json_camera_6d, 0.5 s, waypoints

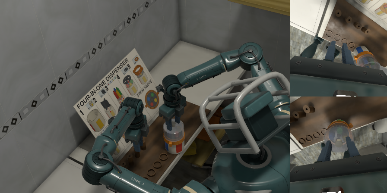R 113 109 1775, 7 72 69, 67 -54 50, 40. L -24 187 1688, 9 73 68, 32 -67 67, 19. Base. Camera 1450, -9 -73 -68
{"right": {"position": [0.113, 0.109, 1.775], "rotation": [-0.735, -0.427, 0.526, 0.674, -0.543, 0.501], "gripper": 0.040}, "left": {"position": [-0.024, 0.187, 1.688], "rotation": [-0.943, -0.155, 0.295, 0.320, -0.666, 0.673], "gripper": 0.019}, "base": [0.000, 0.000, 0.000]}

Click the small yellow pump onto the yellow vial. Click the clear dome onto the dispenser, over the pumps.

{"right": {"position": [0.114, 0.093, 1.762], "rotation": [-0.736, -0.427, 0.526, 0.674, -0.543, 0.501], "gripper": 0.040}, "left": {"position": [-0.024, 0.187, 1.688], "rotation": [-0.943, -0.155, 0.295, 0.320, -0.666, 0.674], "gripper": 0.019}, "base": [0.000, 0.000, 0.000]}
